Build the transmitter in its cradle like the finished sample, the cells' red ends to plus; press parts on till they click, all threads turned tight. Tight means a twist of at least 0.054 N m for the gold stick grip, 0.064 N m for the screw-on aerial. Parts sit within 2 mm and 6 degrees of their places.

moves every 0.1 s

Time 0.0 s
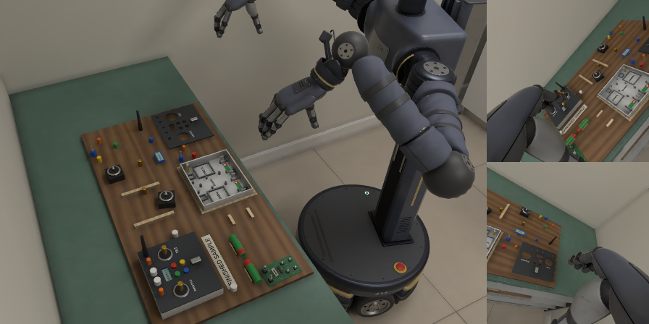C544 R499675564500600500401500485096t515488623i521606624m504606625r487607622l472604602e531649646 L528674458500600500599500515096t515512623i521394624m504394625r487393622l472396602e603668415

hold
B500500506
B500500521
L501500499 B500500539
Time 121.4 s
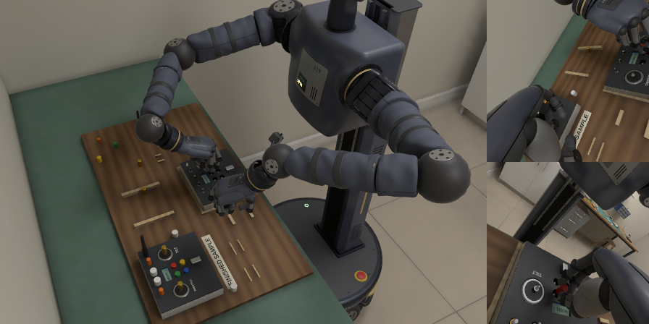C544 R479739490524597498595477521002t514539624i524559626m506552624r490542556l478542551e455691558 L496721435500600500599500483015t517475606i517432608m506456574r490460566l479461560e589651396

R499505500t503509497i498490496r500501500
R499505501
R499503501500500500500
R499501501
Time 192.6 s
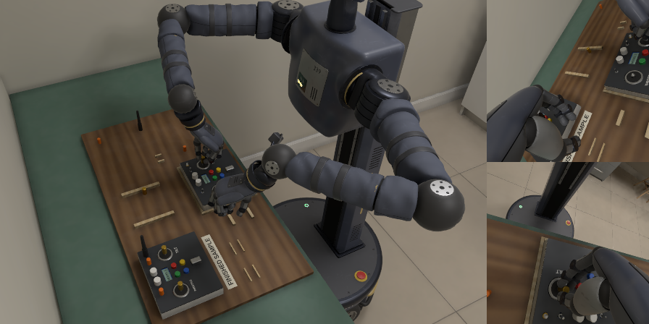C544 R473738499469595502595531495004t515538625i524556625m507558626r490540561l479540555e451670571 L496721435500600500599500483023t515472625i523434626m507434625r490460566l478461560e591667394

R499500498500555500500l500500498
R498500498500555500500r500501497l500500498e501488516
R498500498500555500500t501513496l500501498
R498500499500554500500t501511497m500492497
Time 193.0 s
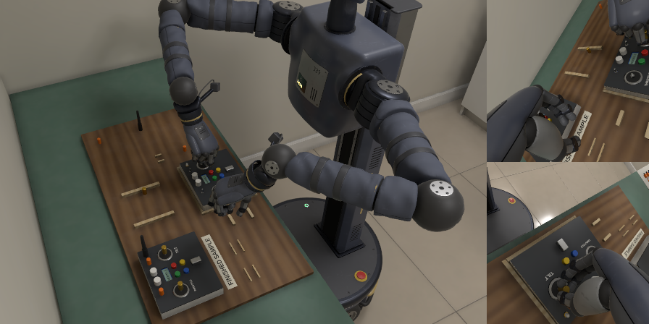C544 R473738499480595525560531426003t515538625i525556625m506558626r490541557l479540552e451665578 L496721435500600499599500483023t515472625i523434626m507434625r490460566l478461560e591668394

R498500499500553500500t500509497i498496499m500493497r499501499
R498500500500553500500t501510497r499502499l500501500
R498500500500553500500t501512496i498495498m500492496e502486499
R498500500500553500500t501513496i499494498l500501500
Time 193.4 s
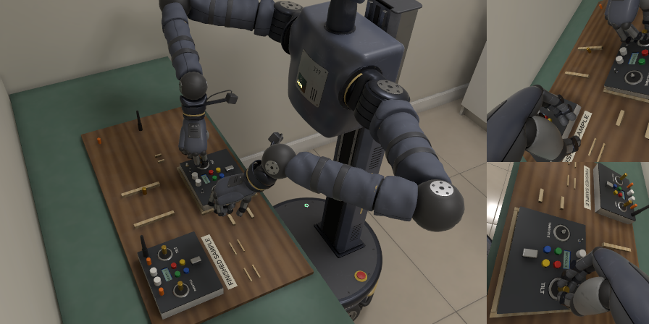C544 R473738499501595531499531405004t515538625i524556625m506558626r490542556l478541551e452660581 L496721435500600499599500483023t515472625i523434626m507434625r490460566l478461560e591667394

R498500501500554500500t500509497i499496499m500493497
R498500502500555500500t501510497
R499500502500555499500e500498485
R499500502500555499500
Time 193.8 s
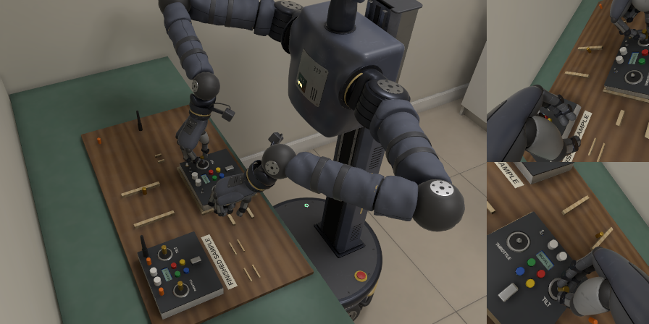C544 R473738499523595521430531435004t515538625i524556626m506558626r490543556l478542551e452659577 L496721435500600499599500483023t515472625i523434626m507434625r490460566l478461560e591667394

R499500502501555500500i499495498
R500500502501555500500t500509497e501501477
R500500502500555500500
R501500503500555499500t500511497
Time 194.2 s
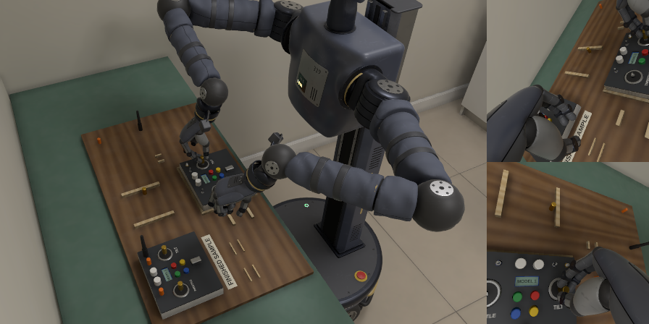C544 R473738499530595494406531518004t515538625i524555625m506558626r490543556l478542551e452660568 L496721435500600499599500483023t515472625i523434626m507434625r490460566l478461560e591667394

R501500502500555499500t501512496m500492496e501505484
R502500502500554500500t501513496i498495498
R501500501500537500500
hold
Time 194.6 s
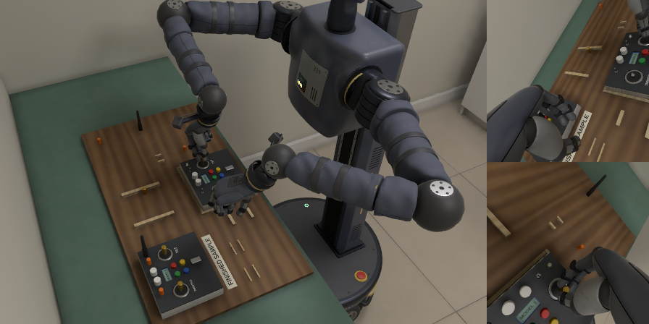C544 R473738499519595476442531575004t515538625i524556625m506558626r490543556l478542551e453663563 L496721435500600499599500483023t515472625i523434626m507434625r490460566l478461560e591667394

R500500500500502500500
Rt501511497i499496499m500493497
Rt501508498i499497499m500495498
Rt500503499i500499499m500498499
Rt500499500i500500499m500501500
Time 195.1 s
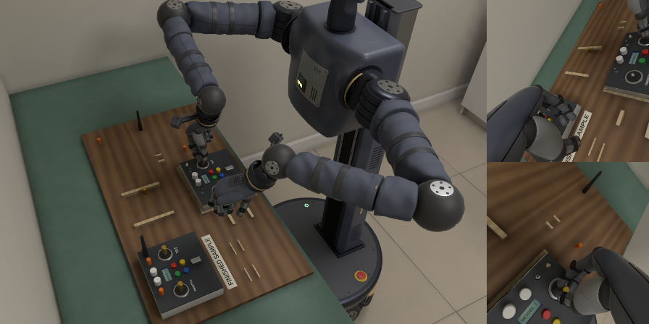C544 R473738499518595476443531576004t515538625i524556625m506558626r490543556l478542551e453663562 L496721435500600499599500483023t515472625i523434626m507434625r490460566l478461560e591667394

Rt500498500i500502500m500502500
Rt500497500i500503500m500503500
Rt500496500i500504501m500504500
Rt500494499i500506500m500505499r500499502l501498502
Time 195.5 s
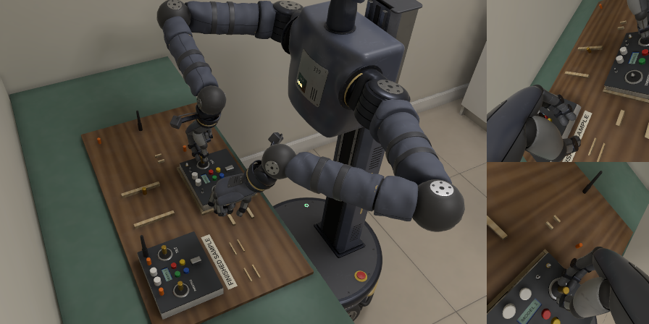C544 R473738499518595475443531576012t515534625i524560625m506562626r490543556l478542551e453663563 L496721435500600499599500483023t515472625i523434626m507434625r490460566l478461560e591667394

Rt500496499i499504500m500502499r500498506l500499503
Rr500500505l501498506
Rm500499500r500499503
Rr500500502l500500503
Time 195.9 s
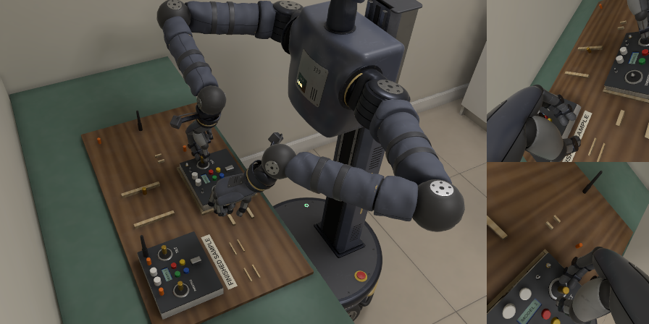C544 R473738499518595475443531576017t515531624i523563625m506563625r490541562l479540557e453663563 L496721435500600499599500483023t515472625i523434626m507434625r490460566l478461560e591667394

Rr500500502l500500502
R500500500500499500500r500500502l500500502
R499500499500482500500r500500502
R499500499499460500500r500500502e499494511
R499500499499448500500r500500502
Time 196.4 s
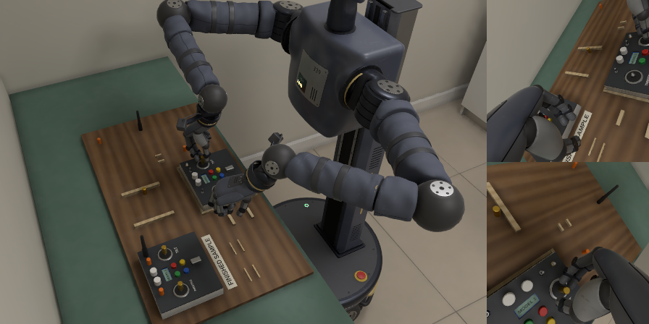C544 R473738499525595481424531556017t515531624i523563625m506563625r490541564l478540559e452662565 L496721435500600500599500483023t515472625i523434626m507434625r490460566l478461560e591667394

R499499498500445500500e499493517
R500500498500445500500r500499501
R500500498500445500500e500495519
R501500498500445500500
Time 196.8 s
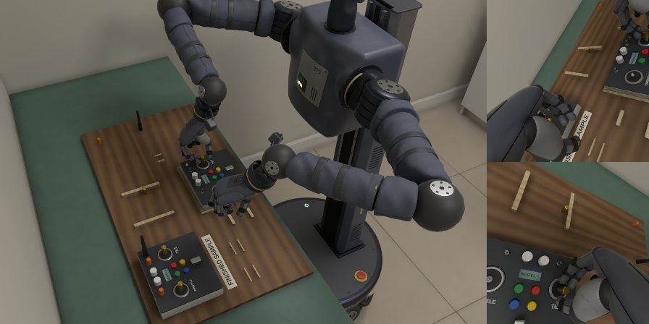C544 R473738499531595506407532482017t515531624i523563625m506563625r490540566l478540559e452659572 L496721435500600500599500483023t515472625i523434626m507434625r490460566l478461560e591667394

R501499498500445501500
R501499498500445501500e500500516
R502500499500446500500
R502500499500447500500
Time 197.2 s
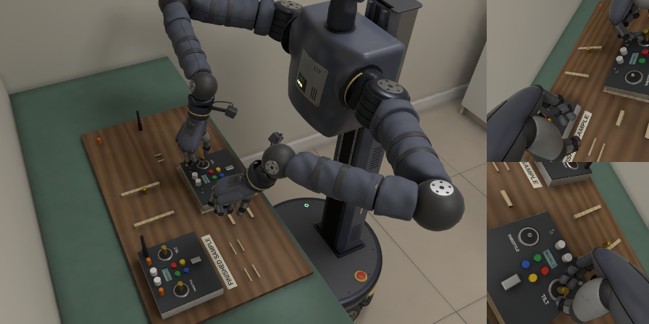C544 R473738499516595527450532419017t515531624i523563625m506563625r490540566l478540559e452659579 L496721435500600499599500483023t515472625i523434626m507434625r490460566l478461560e591667394

R503500500500447500500e500502506
R502500500499447500500
R502500500499447500500
R502500501500447500500
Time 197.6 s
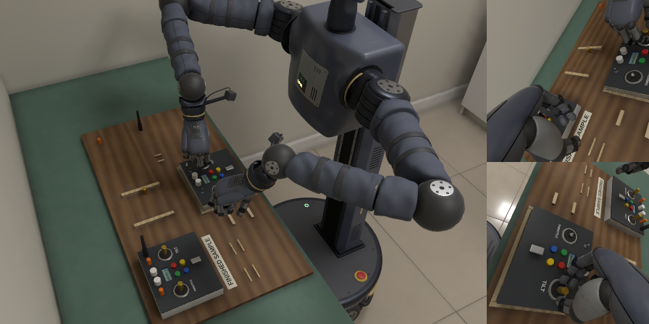C544 R473738499492595530523531408017t515531624i523563625m506563625r490540566l478540559e451662581 L496721435500600499599500483023t515472625i523434626m507434625r490460566l478461560e591667394

R502500502500446500500
R502500502500445500500e499509486
R502500502500444500500
R501500502500444500500
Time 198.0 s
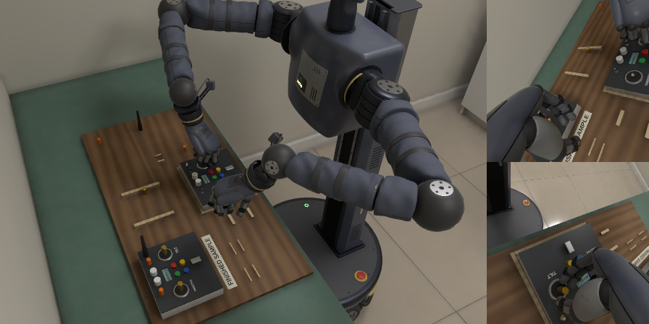C544 R473738499474595518578531446017t515531624i523563625m506563625r490540566l478540559e451667576 L496721435500600499599500483023t515472625i523434626m507434625r490460566l478461560e591668394

R501500503500445500500e500508482
R500500502500445500500
R500500502500445500500e502499480
R499501502500445500500
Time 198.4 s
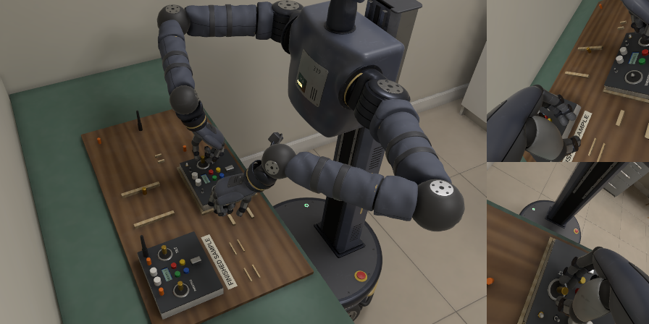C544 R474738499471595490590531531017t515531624i523563625m506563625r490540566l478540559e451669568 L496721435500600499599500483023t515472625i523434626m507434625r490460566l478461560e591668394

R498500502500445501500e502499484
R498499502500445501500t500504500i500496500m500496500
R498500502500446500500e502494489
R499501501500460500500t500504500i500495500m500495500
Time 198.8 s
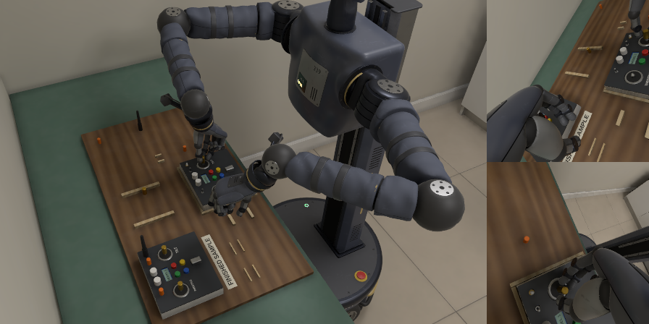C544 R474738500487595471538531587012t515533624i523560625m506560625r490540566l478540559e452668562 L496721435500600499599500483023t515472625i523434626m507434625r490460566l478461560e591667394

R500500500500482500500t500504500i500495500m500495500
Rt500504500i500495500m500495500
Rt500499500i500501500m500495500
R501500500500515500500t500501500i500499500m500499500
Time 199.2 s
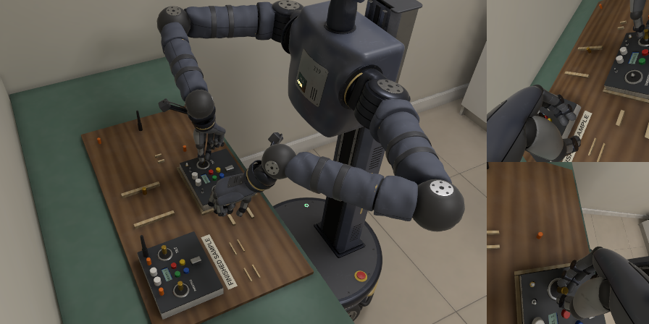C544 R474738500492595470524531592007t515534625i524557626m506555626r490540566l478540559e452667562 L496721435500600499599500483023t515472625i523434626m507434625r490460566l478461560e591667394

R501500499500537500500t501506498i499496499m500499499r500500499
R501500498500551500500t501511497i499494498m500498498r500500497l501500498e499502507
R502500498500554500500t501508497m500497498
R501500498500555500500t502508498r500500497l501500497
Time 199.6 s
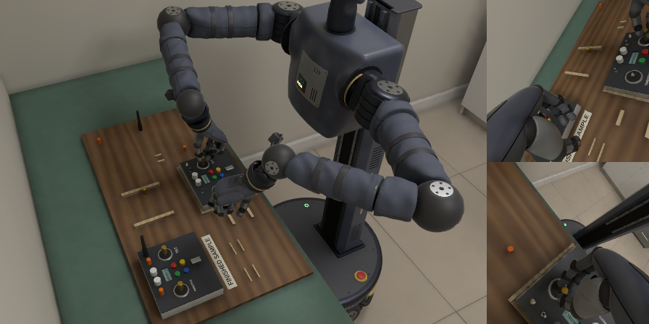C544 R474738499475595482575531558005t514536624i524556625m506555625r490540564l479540558e452669565 L496721435500600499599500483023t515472625i523434626m507434625r490460566l478461560e591668394

R501500498499555500500m500496499r500500497e498500517
R500500498499555500500m499496498l500500498
R500500498500555500500t503509497i499495498r500500497l500500498e499496518
R500500498500554499500t503510497i499494498m499495498l500501498
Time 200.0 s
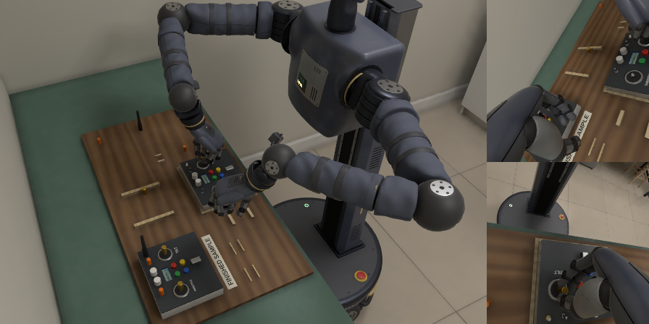C544 R474738499469595506593532483004t514536624i524556625m506554624r490540561l479540555e451668572 L496721435500600500599500483023t515472625i523434626m507434625r490460566l478461560e591667394

R499500498499554500500t503511497i499493498r500501497l501501498e500492520
R498500499500555500500m500498499r500501497l500501498
R498499499500555500500l500501498e502485513
R499500499500554500500
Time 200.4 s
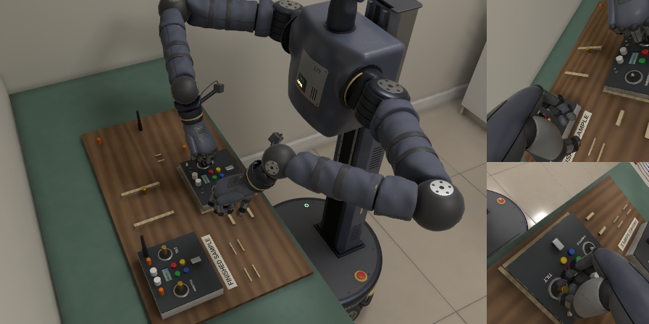C544 R473738499481595525559531425002t514537624i525557626m505552624r490541558l479541553e451664579 L496721435500600500599500483023t515472625i523434626m507434625r490460566l478461560e591667394

R499500499500552500500i498492497r500501499l500501498
R498500500500551500500
R498500501500551500500e500501502
R499500501500552500500t504509497r499501499
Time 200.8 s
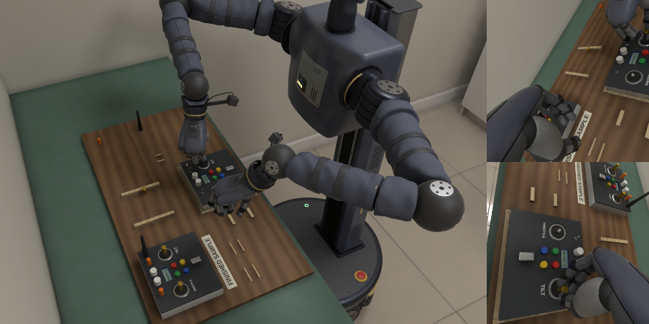C544 R473738499507595531480532407002t513538624i525556626m506553624r490542557l478542551e452661581 L496721435500600499599500483023t515472625i523434626m507434625r490460566l478461560e591668394

R498500501500554500500
R498500501500555500500
R499500502500556500500
R499500502500556500500
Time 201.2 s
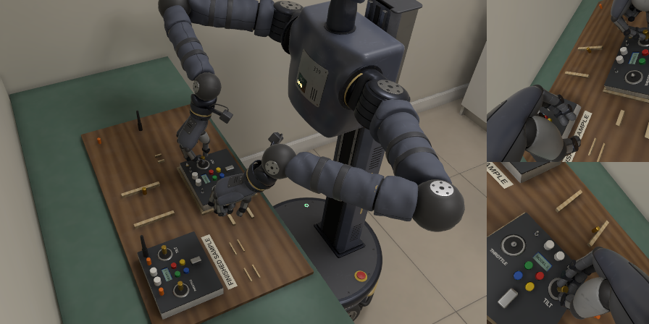C544 R473738499527595515418531451002t513538624i525556626m506553624r490542556l478542550e451662577 L496721435500600499599500483023t515472625i523434626m507434625r490460566l478461560e591668394

R500500502501555500500e500501478
R500500502501555500500
R501500502501555500500t505509497i497491497m501499500r500501500e501504478
R502500502500555500500e501502482
